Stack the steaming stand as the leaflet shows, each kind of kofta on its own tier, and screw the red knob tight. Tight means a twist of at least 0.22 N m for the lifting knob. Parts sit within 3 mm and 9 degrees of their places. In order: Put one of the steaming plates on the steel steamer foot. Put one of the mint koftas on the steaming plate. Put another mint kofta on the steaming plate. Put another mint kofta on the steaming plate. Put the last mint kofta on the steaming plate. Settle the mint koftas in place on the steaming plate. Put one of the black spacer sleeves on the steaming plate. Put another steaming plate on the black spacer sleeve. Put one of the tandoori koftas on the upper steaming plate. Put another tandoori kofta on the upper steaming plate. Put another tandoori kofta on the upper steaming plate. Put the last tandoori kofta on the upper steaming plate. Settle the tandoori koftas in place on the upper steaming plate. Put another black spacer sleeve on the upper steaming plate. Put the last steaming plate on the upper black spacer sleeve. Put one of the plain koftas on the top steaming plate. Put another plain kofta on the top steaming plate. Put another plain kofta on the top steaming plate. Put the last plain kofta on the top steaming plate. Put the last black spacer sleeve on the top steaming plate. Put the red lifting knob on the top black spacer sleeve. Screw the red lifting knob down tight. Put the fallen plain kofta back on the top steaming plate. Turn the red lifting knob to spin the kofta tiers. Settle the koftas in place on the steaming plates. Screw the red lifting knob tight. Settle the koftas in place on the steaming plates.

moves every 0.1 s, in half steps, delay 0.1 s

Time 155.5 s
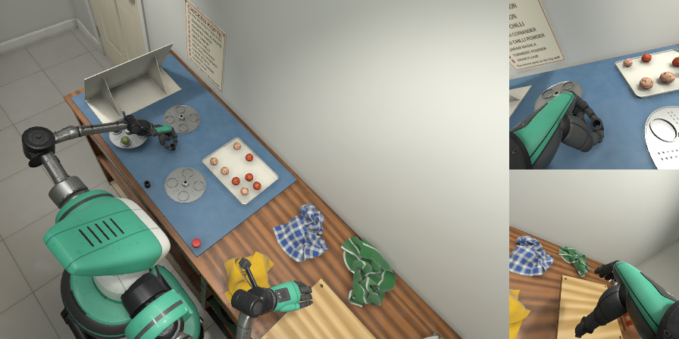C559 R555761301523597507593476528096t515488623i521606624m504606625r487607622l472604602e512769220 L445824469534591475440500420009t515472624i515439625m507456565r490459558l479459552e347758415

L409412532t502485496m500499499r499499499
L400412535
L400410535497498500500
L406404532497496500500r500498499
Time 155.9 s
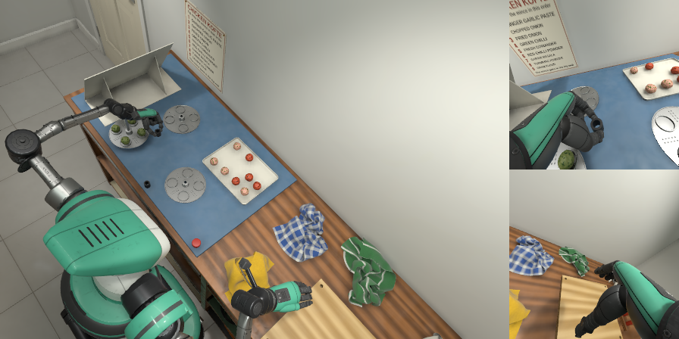C559 R555761300523597507593476528096t515488623i521606624m504606625r487607622l472604602e512769220 L429806475534591475439501420010t516471624i515439625m507455563r490458557l478459551e341751406

L409404532499494501500
L407406533500494500500
L402418536500494500500
L402446536500494500500
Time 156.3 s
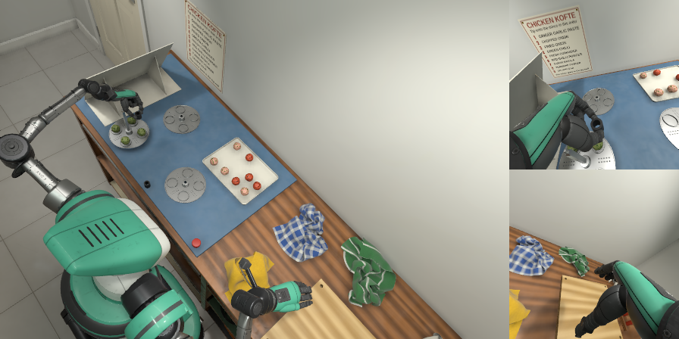C559 R555761300523597507593476528096t515488623i521606624m504606625r487607622l472604602e512769220 L410786481535591476443500418010t516471624i515438625m507455563r490457556l478459551e338749400

L406476538499496501500
L427498531
L451508522
L476510509
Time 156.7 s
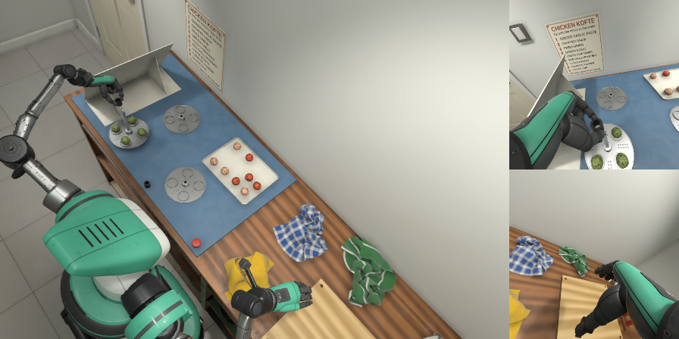C559 R555761300523597507593476528096t515488623i521606624m504606625r487607622l472604602e512769220 L392779488536590477445500416010t516471624i515438625m507455563r490457556l478459551e337751401

L491504503500498500500
hold
hold
hold
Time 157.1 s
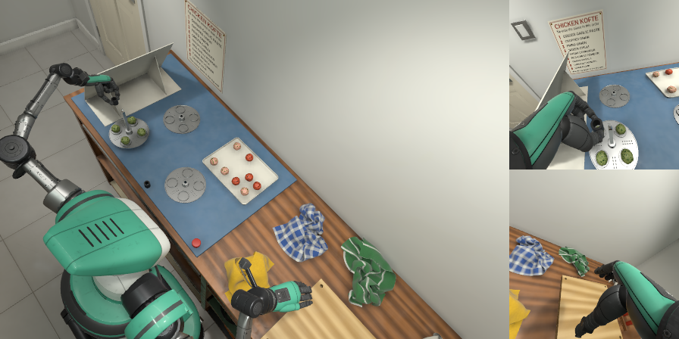C559 R555761300523597507593476528096t515488623i521606624m504606625r487607622l472604602e512769220 L389780490536590477446500416010t516471624i515438625m507455563r490457556l478459551e337752401

L513502493
L526504486
L530508482
L527510485e499488490
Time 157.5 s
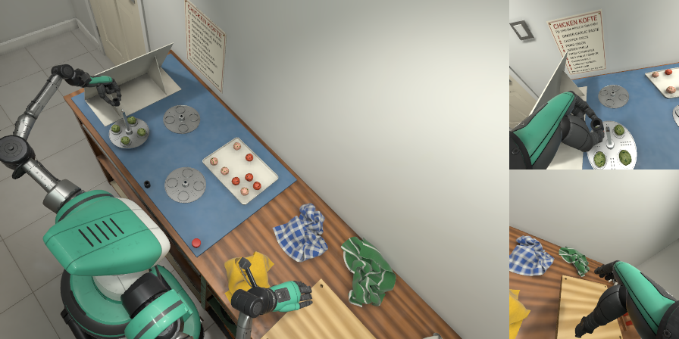C559 R555761301523597507593476528096t515488623i521606624m504606625r487607622l472604602e512769220 L391781488536590477446500416010t516471624i515438625m507455563r490457556l478459551e337751400

L516512490
L507514496
L500518500
L500526500
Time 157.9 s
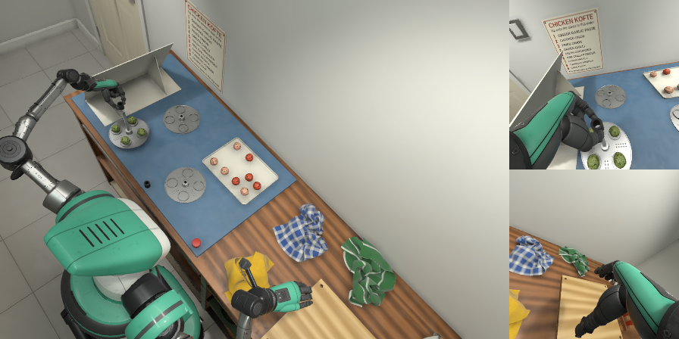C559 R556762300523597507593476528096t515488623i521606624m504606625r487607622l472604602e513769220 L395783486536590477446500416010t516471624i515438625m507455563r490457556l478459551e336750399

L500540500t500485496i503515495
L500552500
L500564500
L500570503
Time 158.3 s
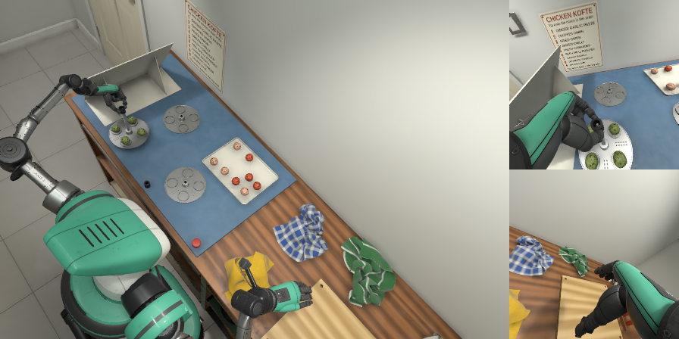C559 R555761300523597507593476528096t515488623i521606624m504606625r487607622l472604602e513769220 L395791486536590477446500416010t515471624i516438625m507455563r490457556l478459551e336752399

L499574501
L500574500
L500574500
L501572501
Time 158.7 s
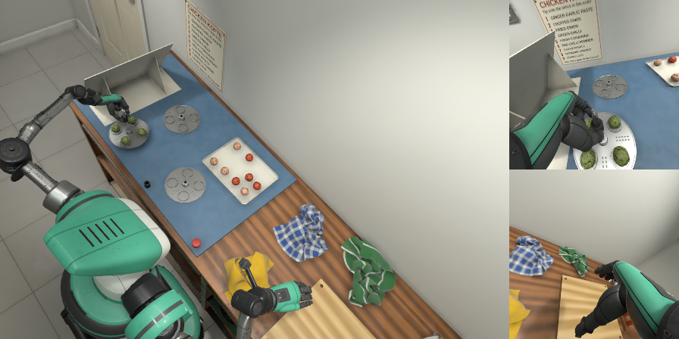C559 R555761300523597507593476528096t515488623i521606624m504606625r487607622l472604602e513769220 L395806486536590477446500416010t515471624i517438626m507455563r490457556l478459551e335755399

L501558501
L500542500t501489497i501511496
L500524500t500496499i500504499
Lt500501500i500499500
